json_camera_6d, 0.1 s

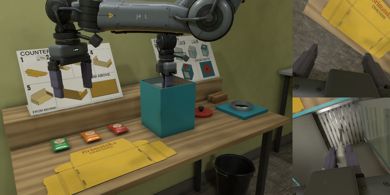R 92 -40 1110, 3 95 32, -38 -28 88, 21. L -202 -26 694, 3 95 31, 53 -28 80, 94. Base. Camera 1320, -3 -95 -31
{"right": {"position": [0.092, -0.040, 1.110], "rotation": [-0.925, 0.148, -0.350, -0.378, -0.282, 0.882], "gripper": 0.021}, "left": {"position": [-0.202, -0.026, 0.694], "rotation": [-0.846, -0.141, 0.514, 0.532, -0.282, 0.798], "gripper": 0.094}, "base": [0.000, 0.000, 0.000]}

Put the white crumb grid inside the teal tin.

{"right": {"position": [0.093, -0.039, 1.110], "rotation": [-0.926, 0.149, -0.348, -0.377, -0.284, 0.881], "gripper": 0.042}, "left": {"position": [-0.202, -0.026, 0.694], "rotation": [-0.846, -0.141, 0.514, 0.532, -0.282, 0.798], "gripper": 0.094}, "base": [0.000, 0.000, 0.000]}
